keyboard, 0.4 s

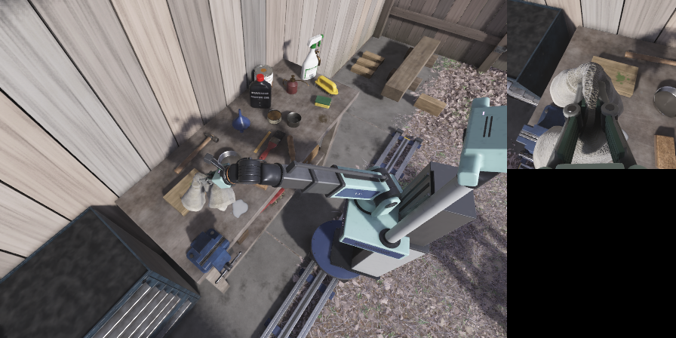R -213 808 479, -76 59 26, 33 0 95, 6. Base. Camera 2174, -3 84 54, 100 4 0

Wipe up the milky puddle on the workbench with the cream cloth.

B -27 -74 2.1
